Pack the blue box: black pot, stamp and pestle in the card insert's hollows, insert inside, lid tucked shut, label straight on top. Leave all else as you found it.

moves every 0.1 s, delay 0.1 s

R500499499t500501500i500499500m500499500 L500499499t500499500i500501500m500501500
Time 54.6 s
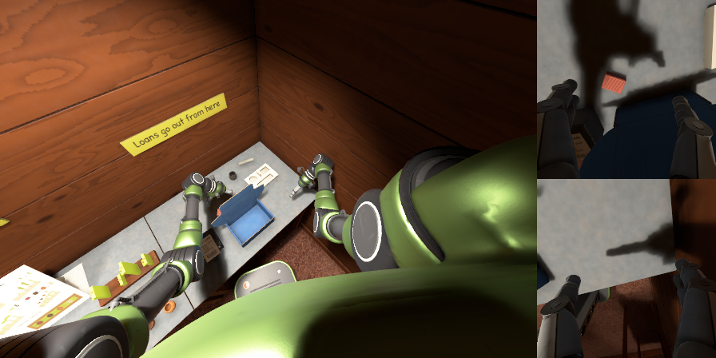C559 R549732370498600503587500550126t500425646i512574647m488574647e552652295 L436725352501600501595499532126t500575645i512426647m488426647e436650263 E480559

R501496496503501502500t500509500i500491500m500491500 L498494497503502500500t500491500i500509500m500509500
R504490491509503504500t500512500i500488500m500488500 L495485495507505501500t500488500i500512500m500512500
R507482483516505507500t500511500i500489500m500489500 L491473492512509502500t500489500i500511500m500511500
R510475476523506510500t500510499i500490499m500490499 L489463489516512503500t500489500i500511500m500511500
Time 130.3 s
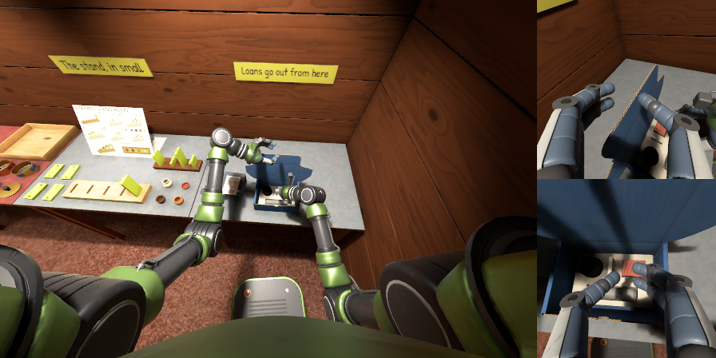C556 R521691365497579561600500505017t500483645i512516647m488517647e554658246 L506645385575542550542528414032t500525646i512476647m488476647e448645291 E497556

hold
hold
L500505500500501500500t500495500i500505500m500505500
L500511500
L500517499t500495500i500505500m500505500
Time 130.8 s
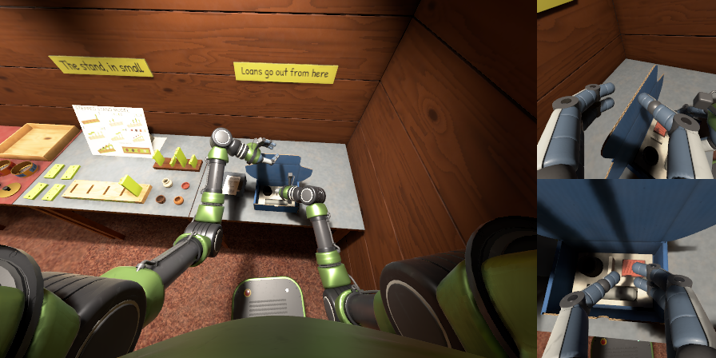C556 R521691364497579561600500505017t500483645i512516647m488517647e554658246 L506646385576542550541528414031t500524646i512476647m488476647e448645291 E497556

L500520498t500495500i500505500m500505500
L501519498t500495500i500505500m500505500
L501515499t500495500i500505500m500505500
L500509499t500495500i500505500m500505500
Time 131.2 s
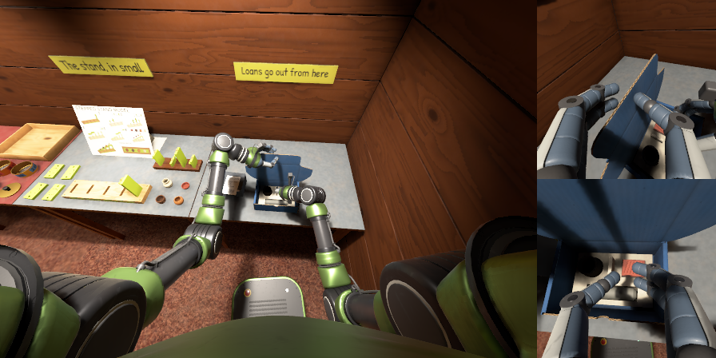C556 R521691364497579561600500505017t500483645i512516647m488517647e554658246 L506653385576542550541528413018t500518646i512482647m488482647e448646289 E497556

Lt500495500i500505500m500505500
Lt500495500i500505500m500505500
L500499498501501501500t500495500i500505500m500499500
L500499496506503505500t500500499i500505500
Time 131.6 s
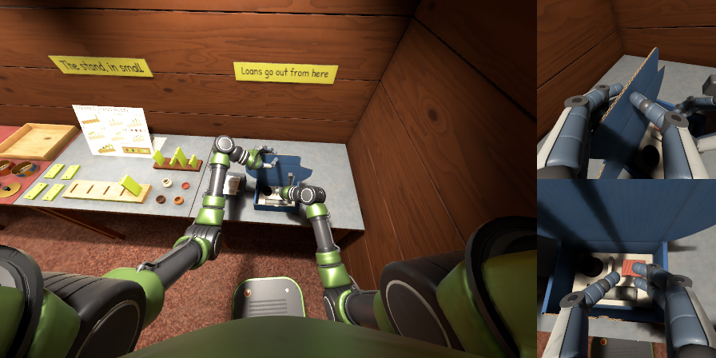C556 R521691364497579561600500505017t500483645i512516647m488517647e554658246 L506655385576542550541528413008t500513646i512488647m488487647e448646289 E497556

L500500493511506508500i500505500
L499500491514508511500t500495498i500503499m500503499
L499500490515508512500t500487495i500508496m500510497
L499501489515508512500t500486495i500508496m500511497
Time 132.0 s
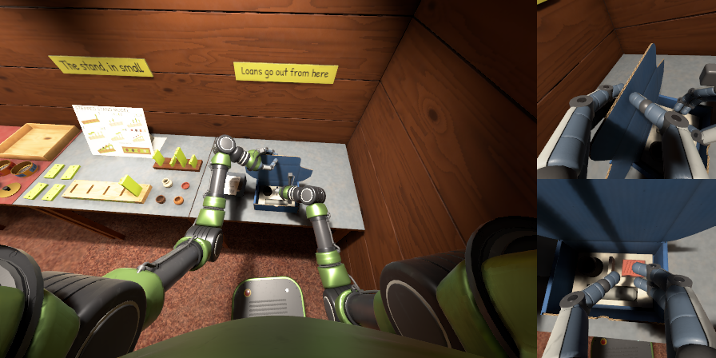C556 R521691364497579561600500505017t500483645i512516647m488517647e554658246 L506655383575543549533541415006t500512645i512491647m488486647e449646288 E497556

L499502489515509512500t500491497m500506498
L499503489515509512500t500491496i500512494m500505498
L499505489515509513500t500489495i500515493m500506497
L499506489515508513500t500488494i500517492m500507497
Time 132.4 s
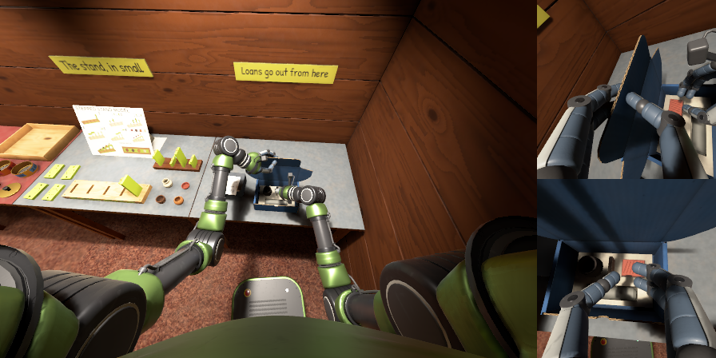C556 R521691365497579561600500505017t500483645i512516647m488517647e554658246 L506656380574545550516560422000t500508644i512489647m488492645e449648285 E497556

L499508490515508513500t500486493i500519491m500508496
L499511491516508511500t500485493i500522490m500509496
L499513492517507510500t500485493i500523489m500510496
L498515494518507509500t500487494i500525488
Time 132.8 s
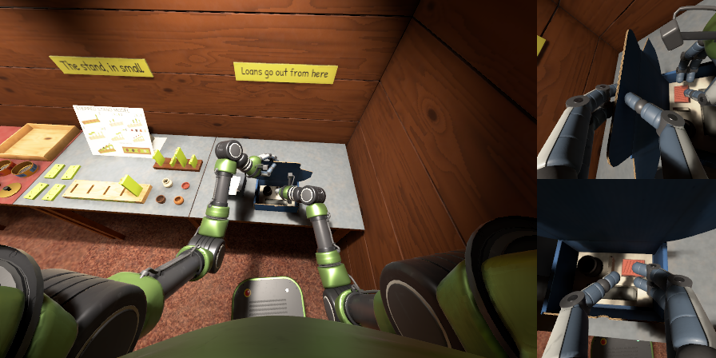C556 R521691365497579561600500505017t500483645i512516647m488517647e554658247 L505657377573546551499576434000t500505643i512487647m488493645e450650281 E497556

L499517495519507509500i500526487m500510495
L499518497519506509500
L499517497519506509500i500523489m500511495
L499515498518505510500
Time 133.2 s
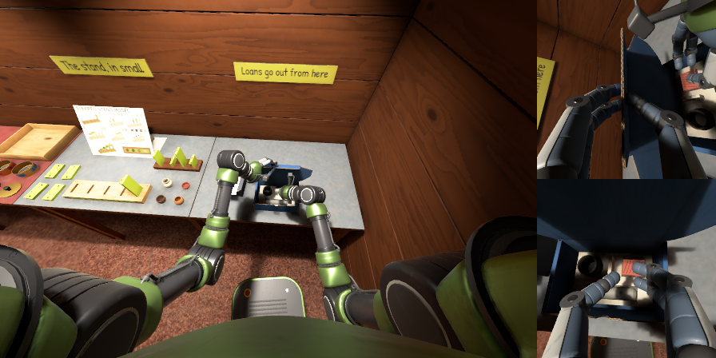C556 R521691365497579561600500505017t500483645i512516647m488517647e554658247 L505662375573540555485588455000t500505644i512489646m488492645e450653274 E497556

L499514498518505510500
L499514499519505509500
L499514501519505508500
L500514502519504508500
